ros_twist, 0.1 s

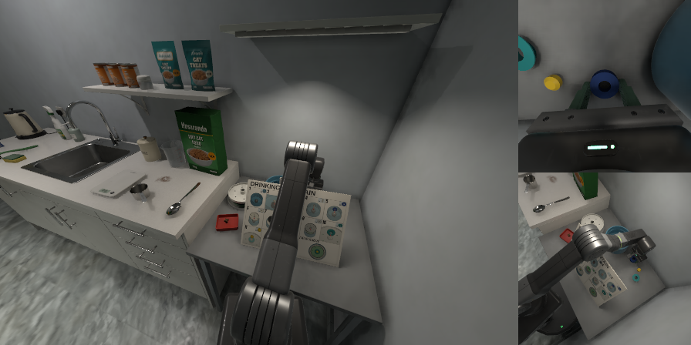R 706 -263 19, 0 0 -100, 27 96 0, 50. Base. Camera -79 3 720, 82 4 -57, 5 -100 0

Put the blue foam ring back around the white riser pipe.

twist: {linear: {x: -0.001, y: 0.001, z: 0.040}, angular: {x: 0.00, y: 0.00, z: 0.00}}
gripper: {position: 0.049}
cmd_vel: {linear: {x: 0.000, y: 0.000}, angular: {z: 0.00}}
